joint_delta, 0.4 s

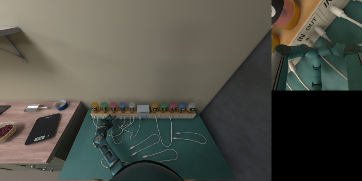R joints -62 10 77 95 44 77, 456 356 42, 71 8 -70, -63 -36 -68, 1, tips 0 -5 135, 9 5 138, -9 5 138. Torso joints 720. Base. Head 17 43. Camera 109 25 801, 70 22 -68, 30 -96 0

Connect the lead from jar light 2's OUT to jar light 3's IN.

R519523468492480510508t500514489i478488478m523487477 E499500
